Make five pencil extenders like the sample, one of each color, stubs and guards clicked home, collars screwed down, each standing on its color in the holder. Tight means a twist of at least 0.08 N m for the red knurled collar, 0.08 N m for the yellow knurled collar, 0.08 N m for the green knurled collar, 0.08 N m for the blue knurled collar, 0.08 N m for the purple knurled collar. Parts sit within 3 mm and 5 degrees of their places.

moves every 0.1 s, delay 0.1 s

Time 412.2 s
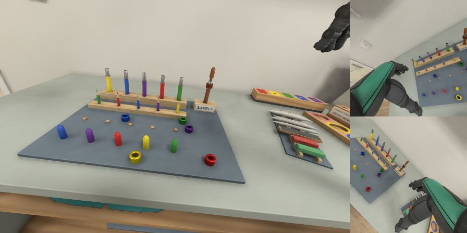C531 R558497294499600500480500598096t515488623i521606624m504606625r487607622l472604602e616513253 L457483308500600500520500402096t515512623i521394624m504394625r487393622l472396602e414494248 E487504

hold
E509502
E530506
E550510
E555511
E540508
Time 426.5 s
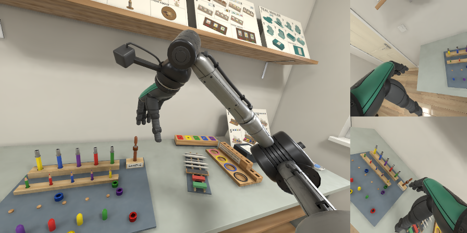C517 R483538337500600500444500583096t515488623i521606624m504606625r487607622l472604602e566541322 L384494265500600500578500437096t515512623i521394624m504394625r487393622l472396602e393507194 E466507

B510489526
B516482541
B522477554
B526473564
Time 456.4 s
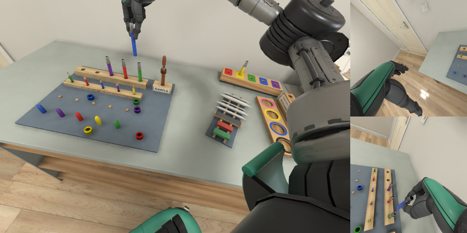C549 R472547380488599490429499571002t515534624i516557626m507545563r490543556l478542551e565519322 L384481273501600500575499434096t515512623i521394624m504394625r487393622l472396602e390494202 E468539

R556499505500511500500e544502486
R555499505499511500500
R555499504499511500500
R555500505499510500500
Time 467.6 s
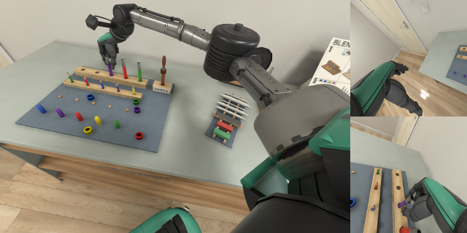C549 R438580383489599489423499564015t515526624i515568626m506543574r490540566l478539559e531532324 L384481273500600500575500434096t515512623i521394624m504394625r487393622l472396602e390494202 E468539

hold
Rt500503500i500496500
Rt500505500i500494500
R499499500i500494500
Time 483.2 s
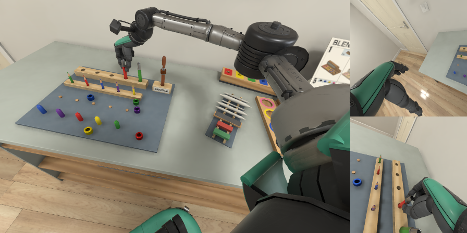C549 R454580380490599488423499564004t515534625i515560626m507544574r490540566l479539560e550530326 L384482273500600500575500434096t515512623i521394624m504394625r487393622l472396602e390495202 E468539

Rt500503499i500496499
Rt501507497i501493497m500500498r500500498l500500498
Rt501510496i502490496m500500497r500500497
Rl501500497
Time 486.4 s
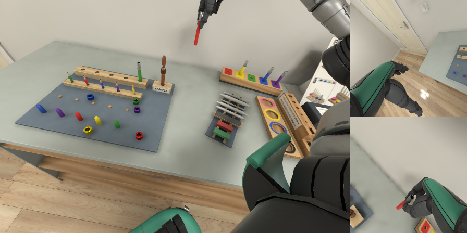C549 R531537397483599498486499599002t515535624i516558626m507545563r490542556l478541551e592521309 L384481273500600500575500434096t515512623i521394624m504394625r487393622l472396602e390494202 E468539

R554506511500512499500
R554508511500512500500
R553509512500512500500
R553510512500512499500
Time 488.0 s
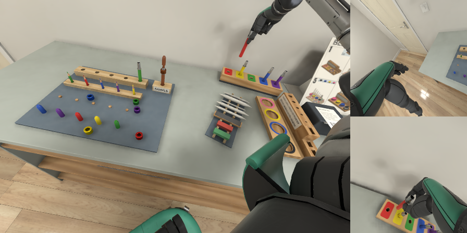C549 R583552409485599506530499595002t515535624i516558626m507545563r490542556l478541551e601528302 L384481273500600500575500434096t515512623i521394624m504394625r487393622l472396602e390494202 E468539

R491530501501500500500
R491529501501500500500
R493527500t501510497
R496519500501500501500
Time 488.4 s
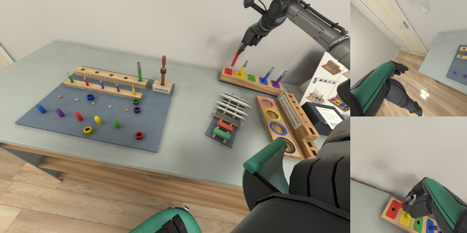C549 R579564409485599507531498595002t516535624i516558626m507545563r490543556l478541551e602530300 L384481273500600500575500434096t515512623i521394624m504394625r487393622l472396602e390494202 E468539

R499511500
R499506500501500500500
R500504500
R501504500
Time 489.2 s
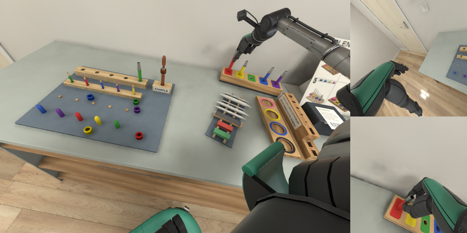C549 R579572410484598508531497595002t516535624i516558625m507545563r490543556l478541551e603531300 L384481273500600500575500434096t515512623i521394624m504394625r487393622l472396602e390494202 E468539

hold
hold
hold
R500505499
R500511499
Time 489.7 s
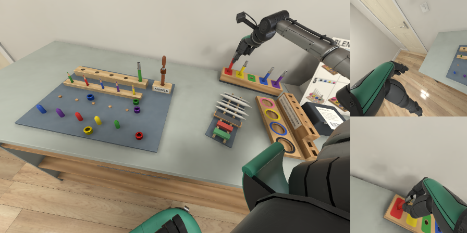C549 R579572410484598508531497595002t516535624i516558625m507545563r490543556l478541551e603531300 L384481273500600500575500434096t515512623i521394624m504394625r487393622l472396602e390494202 E468539

R500515500
R500514500
R500510500
R500506499
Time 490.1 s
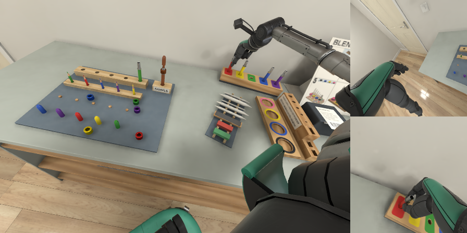C549 R579578410484598508531497595002t516535624i516558625m507545563r490543556l478541551e603532300 L384481273500600500575500434096t515512623i521394624m504394625r487393622l472396602e390494202 E468539

hold
hold
hold
Rt500507498i501492498
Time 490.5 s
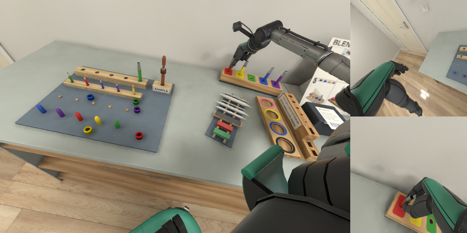C549 R579579410484598508531497595002t516535624i516558625m507545563r490543556l478541551e603532300 L384481273500600500575500434096t515512623i521394624m504394625r487393622l472396602e390494202 E468539

R500499500t500502499i500497499
R500498500t500499500i500501500
R500496500t500499500i500501500
R500491500t500499500i500502500
R499485500t500498500i500502500
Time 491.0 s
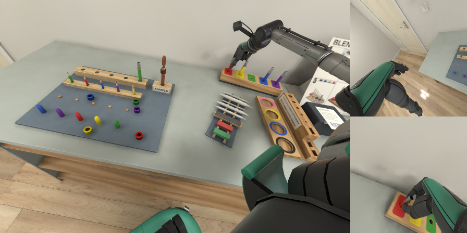C549 R579578410484598508531497595005t515533624i516560626m507545563r490543556l478541551e603532300 L384481273500600500575500434096t515512623i521394624m504394625r487393622l472396602e390494202 E468539

R496472499t500494500i499506500m500500502r500499501l500499501
R490460497t500493500i499507500m500501504r500497503l500499504
R475464492500499500500t500495500m500499506r500498506l500499503
R460476487499498500500m500497506r500499504l501499506
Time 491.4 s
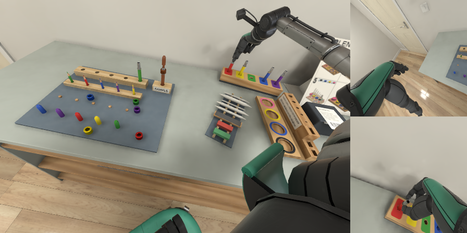C549 R576566409484598509531497595014t515527624i515566626m507545566r490541558l478540553e602530300 L384481273500600500575500434096t515512623i521394624m504394625r487393622l472396602e390494202 E468539

R452484485m499498505r500500503e495493506
R450486485499498500500m499500505r500500502l501499504e493492508
R450487484i500499500m499500502r500500502l500500502e491491508 Le501499499
R450489484499498500500m500500502r500500502
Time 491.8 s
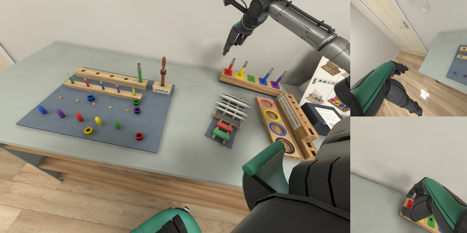C549 R555560403484598507528497596015t515526624i515568626m506543572r490540562l479539558e599528303 L384482274500600500575500434096t515512623i521394624m504394625r487393622l472396602e390495201 E468539

R450489485500498500500m500500502r500500502l500500501
R450491485499498500500r500500502
R450491484499498500500r500500502
R450491483
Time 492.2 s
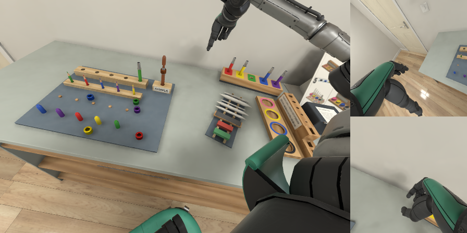C549 R535555396484599506526498597015t515526624i515567626m506543574r490540565l479539560e594524308 L384481273500600500575500434096t515512623i521394624m504394625r487393622l472396602e391494201 E468539

R450493484499498500500e478487513
R449495484499498500500e476484513
R449495484500498500500e473488515
R449497484500498500500e471490514
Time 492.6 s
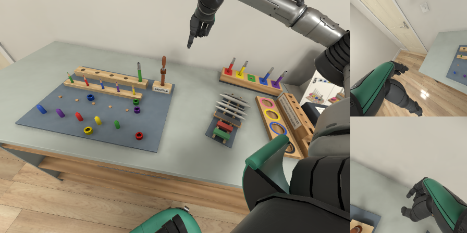C549 R513552389485599505523499597015t515526624i515567626m506543574r490540566l479539560e584519314 L384482273500600500575500434096t515512623i521394624m504394625r487393622l472396602e391494201 E468539

R450499484499498500500e469489513
R450501484499498500500
R450504484500498500500
R450509484500498500500
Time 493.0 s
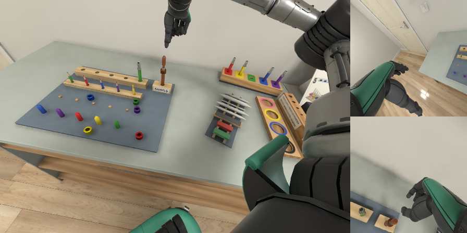C549 R492552382485599504521499598015t515526624i515567626m506543574r490540566l479539560e570515320 L384481273500600500575500434096t515512623i521394624m504394625r487393622l472396602e391494201 E468539

R453517485e465498509
R459523487500498500500e467500507
R472527491500498500500
R486525495
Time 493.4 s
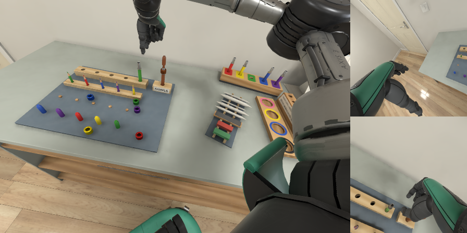C549 R473560376485599503518500598015t515526624i515567626m506543574r490540566l479539560e557515323 L384481273500600500575500434096t515512623i521394624m504394625r487393622l472396602e391494201 E468539

R496516498499499501500
R499505499
hold
hold
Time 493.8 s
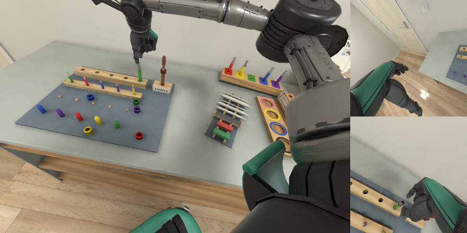C549 R471566375485599502517501599015t515526624i515567626m506543574r490540566l479539560e556517323 L384481273500600500575500434096t515512623i521394624m504394625r487393622l472396602e391494201 E468539

R500508502
R499516504
R499521503
R500521501501500501500
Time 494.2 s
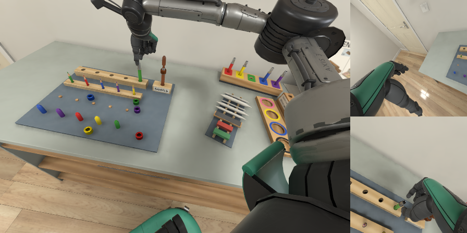C549 R470570377485599502517501599015t515526624i515567626m506543574r490540566l479539560e556520324 L384481273500600500575500434096t515512623i521394624m504394625r487393622l472396602e391494201 E468539

R500521499
R500520499e499505501
R500514500
R500509500
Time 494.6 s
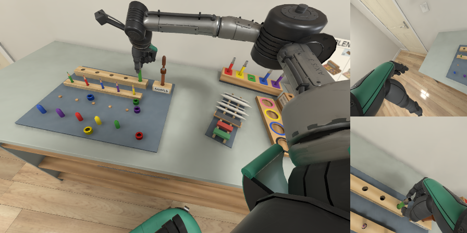C549 R470579377484599503517500599015t515526624i515567626m506543574r490540566l479539560e556522324 L384481273500600500575500434096t515512623i521394624m504394625r487393622l472396602e391494201 E468539

hold
hold
hold
Rt500503500i500495500
Rt500505500i500493500
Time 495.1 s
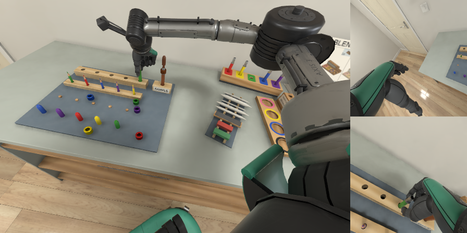C549 R470580377484599503517500599015t515526624i515567626m506543574r490540566l479539560e556522324 L384481273500600500575500434096t515512623i521394624m504394625r487393622l472396602e391494201 E468539

Rt500505500i501493500
R501500500t500505500i501493500
Rt500505500i501493500
Rt500504500i501493500
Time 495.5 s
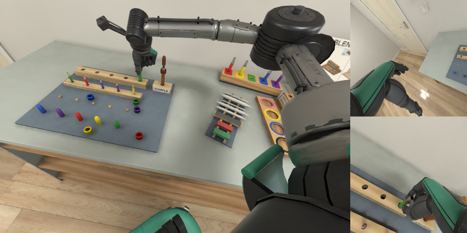C549 R470580377484599503517500599005t515532624i516559626m506543575r490540566l479539560e556523324 L384481273500600500575500434096t515512623i521394624m504394625r487393622l472396602e391494201 E468539

Rt500501500i500496499
Rt500505498i501493497m500500499r500500499l500500499
R500500500t501510496i502489495m500500497r500500497l500500497
Rt501512496l501500497
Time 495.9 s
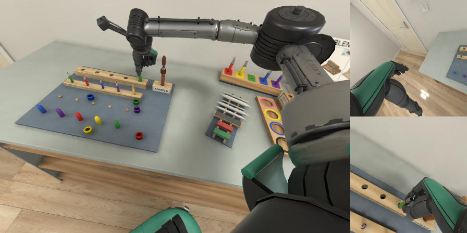C549 R470580377484599503517500599003t515532625i516556626m506543574r490540565l479539559e556523324 L384481273500600500575500434096t515512623i521394624m504394625r487393622l472396602e391494201 E468539

Rt501512497m500500497r500500497
Rm500500497r500500497l501501498
Rt501511497m500500497l501500498
Rm500500497r500500497l500500498
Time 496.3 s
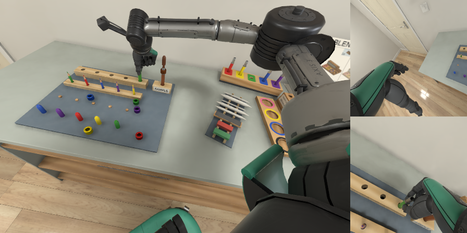C549 R470580377484599503517500599002t515533624i517556626m506543570r490540561l479540556e556523324 L384481273500600500575500434096t515512623i521394624m504394625r487393622l472396602e391494201 E468539

Rm500500497r500500497l500500498
hold
Rt502510497m500500497r499501498l500501498
R500499500
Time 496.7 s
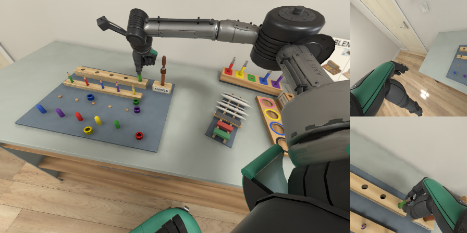C549 R470580377484599503517500599002t515533624i517556626m506544567r490540558l479540553e556523324 L384481273500600500575500434096t515512623i521394624m504394625r487393622l472396602e391494201 E468539

R500496500m500500497r500501498l500501498
R500489500
R502471500
R506454501m500501499r499502499l500501499e506482496
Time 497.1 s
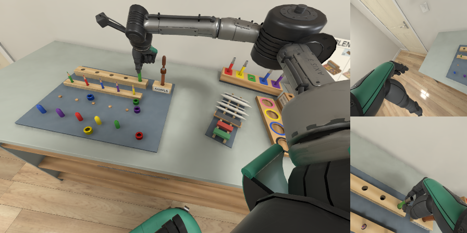C549 R471575377484599503517500599002t515533624i517556626m506544564r491541556l478541551e556521324 L384481273500600500575499434096t515512623i521394624m504394625r487393622l472396602e391494201 E468539

R517448503500501500500
R529453504
R540463506499502500500
R547471507
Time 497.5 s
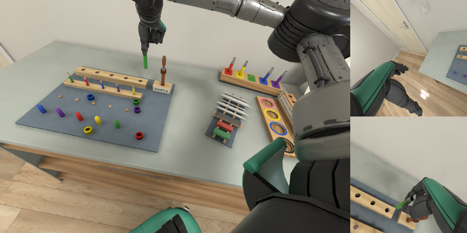C549 R481556379484599503519500598003t515533624i517556626m506545563r490543556l478542551e565515321 L384481273501600500575499434096t515512623i521394624m504394625r487393622l472396602e391494201 E468539

R551478508e539501487
R553482508500501500500e537503486
R554485508500502500500e536504484
R555489508
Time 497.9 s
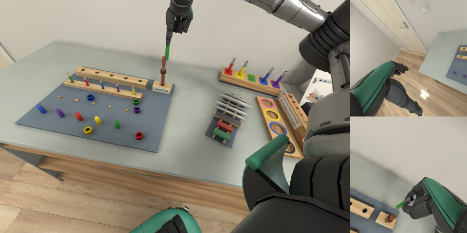C549 R504548382483599504521500598003t515533624i517556626m506545563r490543556l478542551e581517315 L384482273501600500575499434096t515512623i521394624m504394625r487393622l472396602e390494201 E468539

R555491509500502499500
R555494509
R555494509500502500500
R556496508
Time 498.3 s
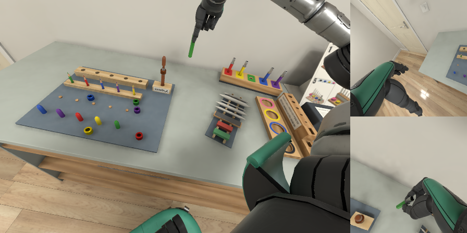C549 R527545386484599504523500597003t515533624i517556626m506545563r490543556l478542551e594522308 L384482273500600500575499434096t515512623i521394624m504394625r487393622l472396602e390494201 E468539

R556497508500502500500
R556498508
R555499509
R555500509499502500500
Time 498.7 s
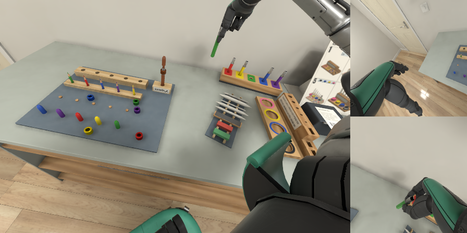C549 R551544389484599504524500597003t515533624i517556626m506545563r490543556l478542551e602528300 L384482273500600500575499434096t515512623i521394624m504394625r487393622l472396602e390494201 E468539

R556501509
R556502508500502499500
R556503508
R555504508
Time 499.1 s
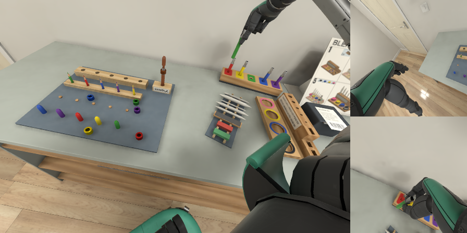C549 R574545393484599504527500596003t515533624i517556626m506545563r490543556l478542551e607531295 L384482273500600500575500434096t515512623i521394624m504394625r487393622l472396602e390494201 E468539

R555504509500502500500
R555505509
R555506509501502500500
R554507508501502499500
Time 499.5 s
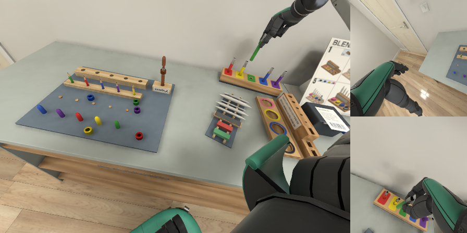C549 R598547397484599505529500596003t515533624i517556626m506545563r490543556l478542551e608532293 L384482273500600500575500434096t515512623i521394624m504394625r487393622l472396602e390494201 E468539

R544508506
R531507504500502499500
R516504502
R505501501
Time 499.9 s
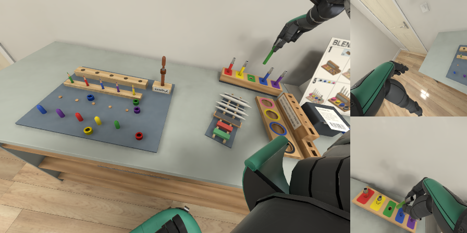C549 R612550399484599505531500595003t515533624i517556626m506545563r490543556l478542551e608531293 L384482273500600500575500434096t515512623i521394624m504394625r487393622l472396602e390494201 E468539

R500500500501500500500
hold
hold
R497510502
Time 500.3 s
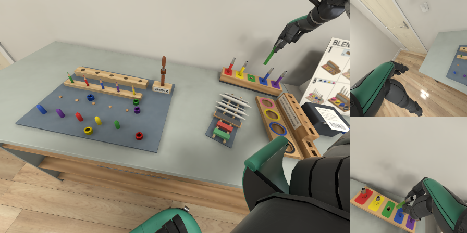C549 R612550399484599506531500595003t515533624i517556626m506545563r490543556l478542551e608532293 L384482273500600500575500434096t515512623i521394624m504394625r487393622l472396602e390494201 E468539

R494522503499500500500
R492528503
R492528503499500500500
R493527502
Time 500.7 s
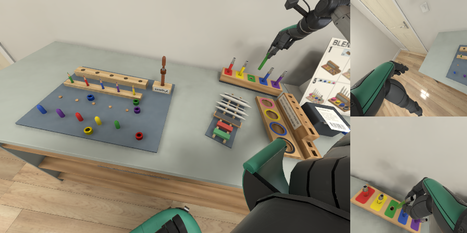C549 R609561400484599504531501595003t515533624i517556626m506545563r490543556l478542551e609533292 L384482273500600500575500434096t515512623i521394624m504394625r487393622l472396602e390494201 E468539

R494525502499500500500
R497518501t503511497i501490497
R499511501
R500506500500500500500
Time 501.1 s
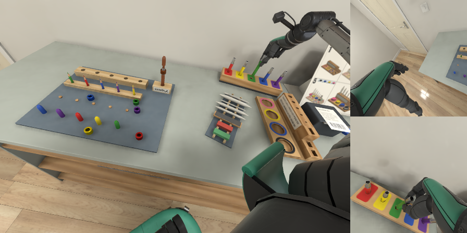C549 R607569401484599503531502595002t516534624i516557626m506545563r490543556l478542551e609533292 L384482273500600500575500434096t515512623i521394624m504394625r487393622l472396602e390494201 E468539

R500504500
R501504500
R501505500t500510497i502488496
R500505500
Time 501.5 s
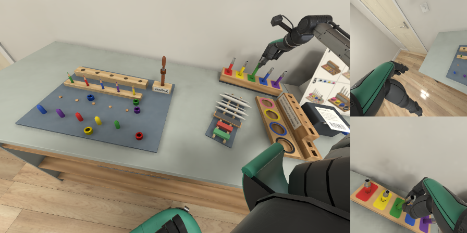C549 R608571401484599503531502595002t517534624i516557626m506545563r490543556l478542551e609533292 L384482273500600500575500434096t515512623i521394624m504394625r487393622l472396602e390494201 E468539

R500505500
R500505499
R500504500
hold
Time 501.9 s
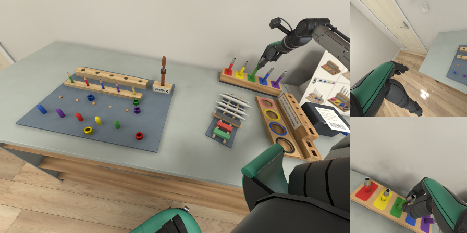C549 R608573401485599503531502595002t517534624i516557626m506545563r490543556l478542551e609533292 L384482273500600500575500434096t515512623i521394624m504394625r487393622l472396602e390494201 E468539

hold
R501491499
R501482499
R503477499
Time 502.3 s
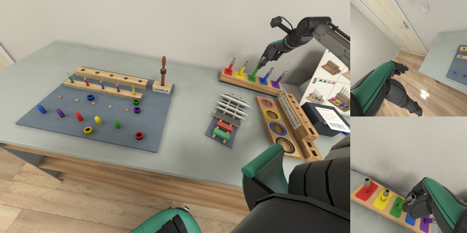C549 R608569401484599503531502595002t517534624i516556626m506545563r490543556l478542551e609533292 L384482273500600500575500434096t515512623i521394624m504394625r487393622l472396602e390494201 E468539

R504477499
R505478498
R505478498
R506478498t499510497
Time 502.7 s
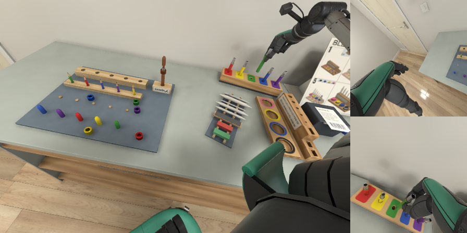C549 R610560400484599503531502595002t517534624i516556626m506545563r490543556l478542551e608532293 L384482273500600500575500434096t515512623i521394624m504394625r487393622l472396602e390494201 E468539

R505478499
R505478498
R505480498
R504487499
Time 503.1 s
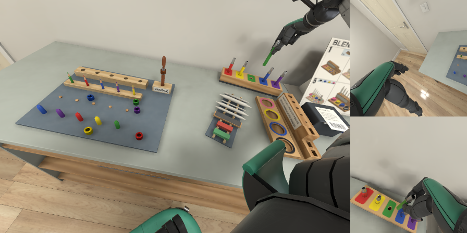C549 R612551400484599503531502595002t515534624i516556626m506545563r490543556l478542551e607531294 L384482273500600500575500434096t515512623i521394624m504394625r487393622l472396602e391494201 E468539

hold
hold
hold
hold
R496513500
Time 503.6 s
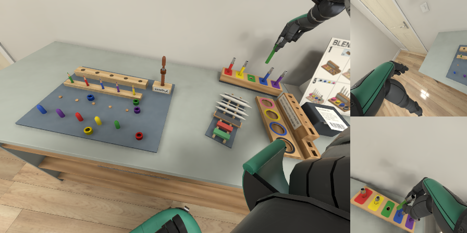C549 R612550400485599503531502595002t515533624i516556626m506545563r490543556l478542551e607530295 L384482273500600500575500434096t515512623i521394624m504394625r487393622l472396602e390494201 E468539

R493525501502500499500
R492531502503500499500
R492531501503500500500
R492531501503500501500
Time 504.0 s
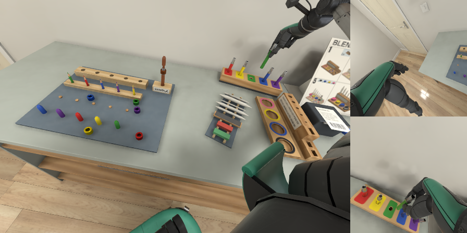C549 R610560400486599506531499595002t515533624i516556626m506545563r490543556l478542551e609533291 L384482273500600500575500434096t515512623i521394624m504394625r487393622l472396602e390494201 E468539

R493529501503500500500
R496520500503500500500e504506494
R498512500502500500500e504505495
R500506500e502503497
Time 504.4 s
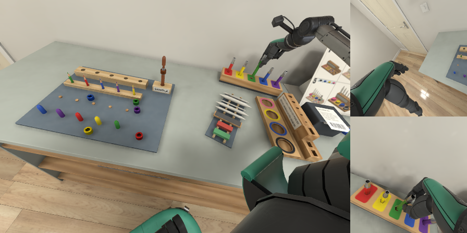C549 R608570401485598509531496595002t515533624i516556626m506545563r490543556l478542551e611534288 L384481273500600500575499434096t515512623i521394624m504394625r487393622l472396602e391494201 E468539

R500502500501500500500e501500498
R501504499e500500499
R502505500e500500500
R501506501e500500500
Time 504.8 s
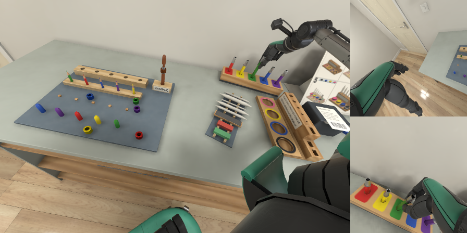C549 R608572401486598510531495595002t515533624i516556626m506545563r490543556l478542551e611534287 L384481273500600500575500434096t515512623i521394624m504394625r487393622l472396602e391494201 E468539

R500506500e500501500
Re500501499
hold
R499499500
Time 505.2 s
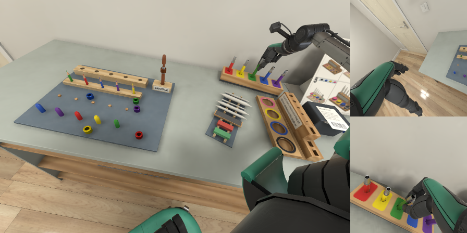C549 R608574401486598510531495595002t515533624i516556626m506545563r490543556l478542551e611534287 L384481273500600500575499434096t515512623i521394624m504394625r487393622l472396602e391494201 E468539

hold
R500501500
R500506500
R500511500
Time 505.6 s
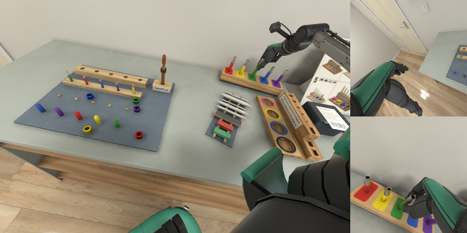C549 R608574401486598510531495595002t515533624i516556626m506545563r490543556l478542551e611534287 L384481273500600500575500434096t515512623i521394624m504394625r487393622l472396602e391494201 E468539

R500514500
R500513499
R500510499
R500506500
